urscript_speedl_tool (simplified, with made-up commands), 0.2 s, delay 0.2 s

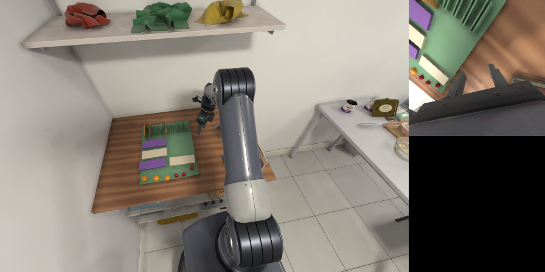R -17 671 612, -24 96 -14, 40 23 89, 55. Base. Head -16 50. Camera 741, 0 77 64, 100 0 0

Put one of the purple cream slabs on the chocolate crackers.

speedl(in_tool([0.246, -0.119, 0.060, -0.25, -0.29, -0.81]), a=5)
rq_move(126)
set_base([0.000, 0.000, 0.00])
set_head([0.00, 0.00])
